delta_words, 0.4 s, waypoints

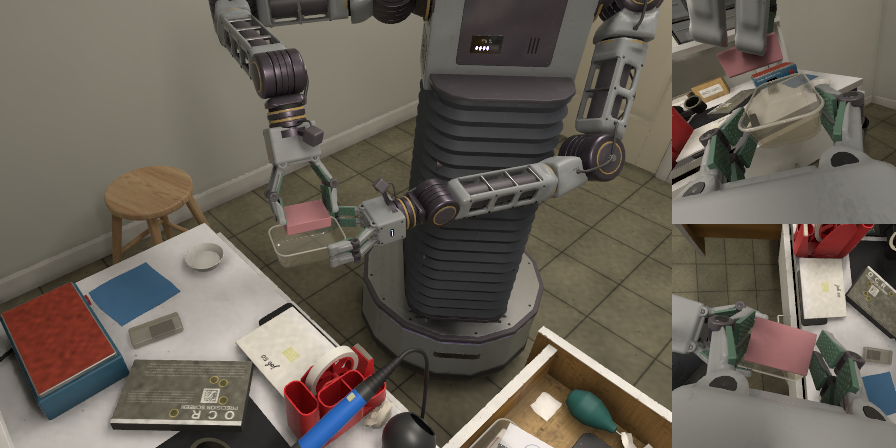R -54 545 702, 18 88 -43, -93 1 -36, 79. L -18 636 730, -93 11 -34, -34 0 94, 84. Camera 707, 0 64 77, 100 0 0

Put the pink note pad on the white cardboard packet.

R left 19 down 41 near 152 tipleft 1 close 4 L right 0 close 4
